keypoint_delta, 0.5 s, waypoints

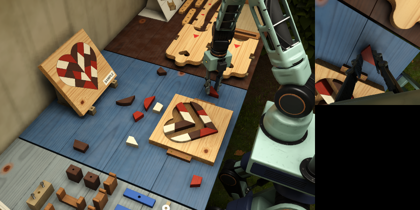R 241 899 991, 0 100 -1, 94 0 33, 31. Base. Camera 1735, 1 71 70, 100 -1 0

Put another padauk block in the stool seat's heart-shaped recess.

R493470484506499503495499499 B500500500
